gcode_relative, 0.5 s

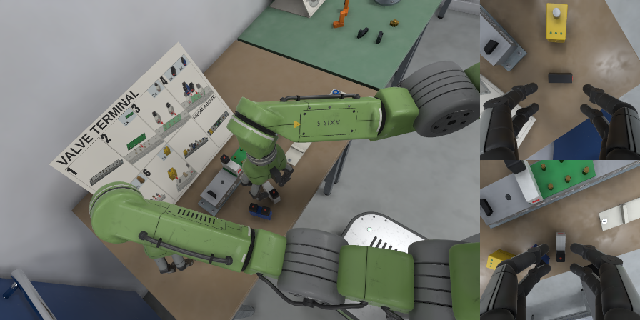R 428 143 82, 0 0 -100, -32 -95 0, 32, tips 18 -24 147, 18 24 146, -18 24 146, -18 -24 146. L 511 384 82, 0 0 -100, -74 68 0, 70, tips 18 43 147, 18 -43 146, -18 -43 146, -18 43 147. Base. Camera 228 330 699, 42 -28 -86, -77 -61 -18

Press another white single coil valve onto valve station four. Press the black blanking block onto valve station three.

T1 G91 G1 X1.6 Y-3.3 Z-45.0 A-0.1 B0.1 C-1.0 S32.3
T2 G91 G1 X0.5 Y0.9 Z-38.6 A0.1 B-0.1 C0.9 S70.1
